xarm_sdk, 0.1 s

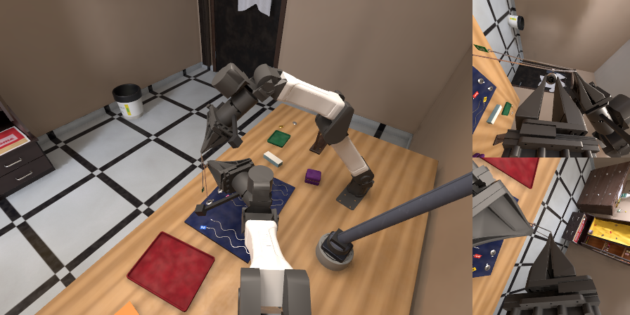R 393 155 279, 41 58 -71, 37 60 71, 0. L 369 153 232, 96 -26 -4, 3 -1 100, 18. Camera -23 472 737, 50 -54 -68, -72 -69 2
right.set_servo_cartesian([393.1, 155.0, 279.3, 135.0, 2.0, 146.5])
right.set_gripper_position(0)
left.set_servo_cartesian([369.0, 152.5, 231.8, 92.1, -0.2, 74.6])
left.set_gripper_position(203)

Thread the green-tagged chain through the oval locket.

right.set_servo_cartesian([394.1, 155.7, 274.7, 135.4, 2.0, 146.4])
left.set_servo_cartesian([368.9, 152.5, 231.5, 92.1, -0.2, 74.6])
left.set_gripper_position(181)
